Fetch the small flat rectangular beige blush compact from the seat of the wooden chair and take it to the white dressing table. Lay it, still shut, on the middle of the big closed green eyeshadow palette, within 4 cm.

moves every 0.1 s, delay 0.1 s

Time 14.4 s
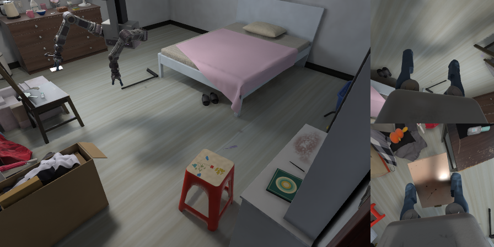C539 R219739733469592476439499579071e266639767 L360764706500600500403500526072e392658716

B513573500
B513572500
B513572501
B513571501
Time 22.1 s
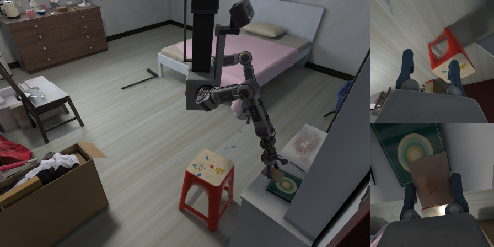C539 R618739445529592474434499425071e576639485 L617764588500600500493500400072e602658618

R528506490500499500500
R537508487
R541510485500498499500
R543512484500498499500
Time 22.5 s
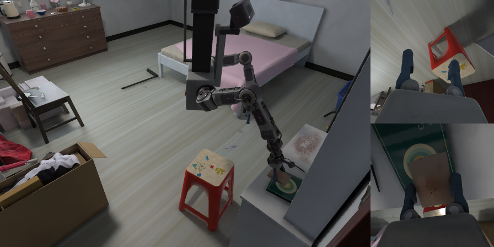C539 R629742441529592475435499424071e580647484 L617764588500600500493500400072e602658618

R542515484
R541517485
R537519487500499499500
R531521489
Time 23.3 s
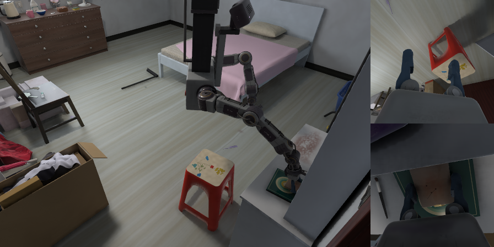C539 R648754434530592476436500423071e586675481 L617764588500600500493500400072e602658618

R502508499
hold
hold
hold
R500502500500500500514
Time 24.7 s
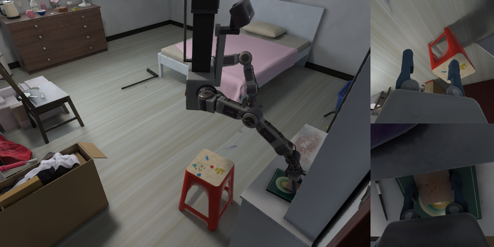C539 R649752434530592475437500423072e586673481 L617764588500600500494500400072e602658618

R487464511
R479458518
R470456524
R464460529
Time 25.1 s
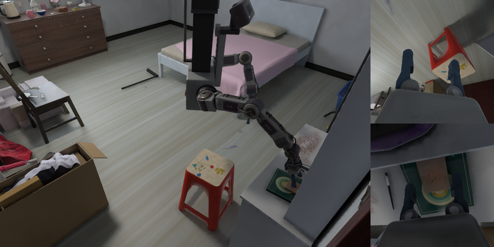C539 R644740438531592475437500423072e584654484 L617764588500600500494500400072e602658618

R461466530
R466475527
R473483521
R483491513
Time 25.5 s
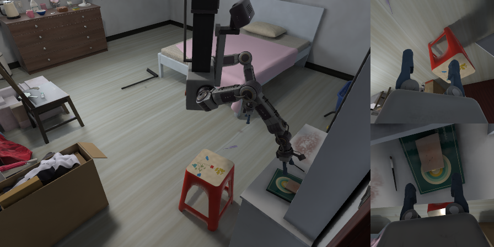C539 R632729448531592475437500423072e577638489 L617764588500600500493500400072e602658618

hold
hold
hold
hold
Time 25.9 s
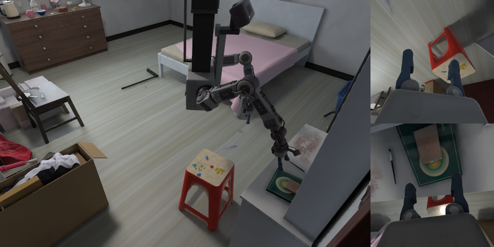C539 R629728450530592475437500423072e576636490 L617764588500600500494500400072e602658618

hold
hold
hold
hold
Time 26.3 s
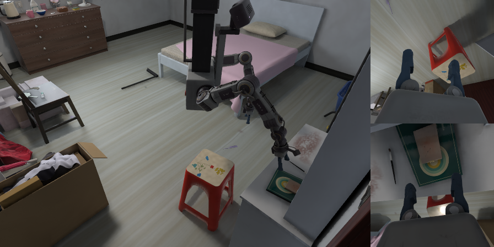C539 R630728450530592475437500423072e576636490 L617764588500600500493500400072e602658618

hold
hold
hold
hold
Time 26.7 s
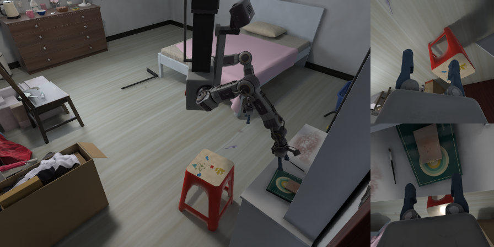C539 R630728450530592475437500423072e576636490 L617764588500600500493500400072e602658618

done
